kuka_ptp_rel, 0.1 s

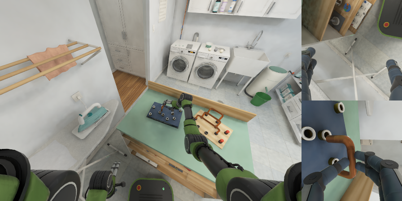R joints 3 32 64 19 -88 -64, 733 -108 981, 40 77 -49, 23 44 87, 8, tips 0 -13 144, 12 13 146, -12 13 146. L joints 1 -53 141 0 -102 2, 182 225 912, 44 3 -90, -90 -5 -44, 126, tips 0 75 145, 12 -74 147, -12 -74 147. Torso joints 706. Base. Camera 112 3 1711, 68 2 -74, 4 -100 0

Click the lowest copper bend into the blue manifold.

R: PTP_REL {A1 -0.25, A2 1.08, A3 -2.16, A4 0.29, A5 0.73, A6 -1.65}
R: GRIP(0.0)
